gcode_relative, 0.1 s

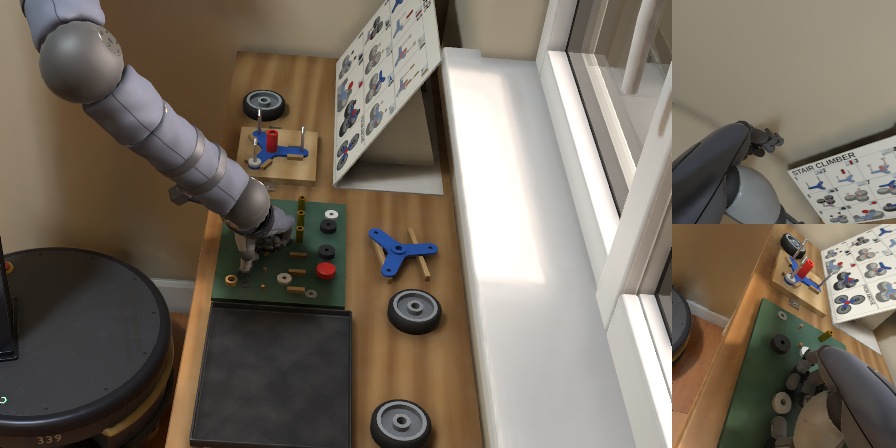R 357 -427 763, 0 0 -100, 50 87 0, 19, tips 17 23 106, 17 71 107, 6 43 74, -10 40 66, -21 39 60. L 610 -23 1314, 0 0 -100, -100 0 0, 96, tips 15 12 123, 21 -106 124, 4 -106 125, -13 -107 122, -28 -104 102. Camera 111 -1605 1815, 24 74 -63, 97 -24 8

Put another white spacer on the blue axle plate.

T1 G91 G1 X0.0 Y0.0 Z0.0 A0.0 B0.0 C0.0 S14.5
T1 M100 (thumb) 0.0 5.1 -0.1
T1 M100 (index) 0.0 -4.3 0.8
